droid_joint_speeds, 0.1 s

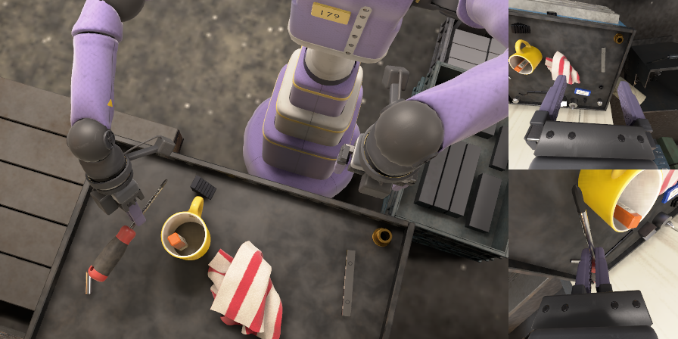R joints 95 52 -103 68 -68 52 -146, 495 -244 115, 42 34 -84, 31 81 49, 5. L joints 139 21 -116 74 -48 97 -134, 369 83 320, 0 0 -100, 0 100 0, 68. Torso joints 473. Camera 557 -18 976, -22 -7 -97, -29 96 0

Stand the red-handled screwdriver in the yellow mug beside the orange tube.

[0.36, 0.00, -0.42, -0.16, 0.86, -0.02, 0.13, 1.00, 0.01, -0.01, 0.03, -0.05, 0.00, 0.06, -0.01, 0.00, -0.014]
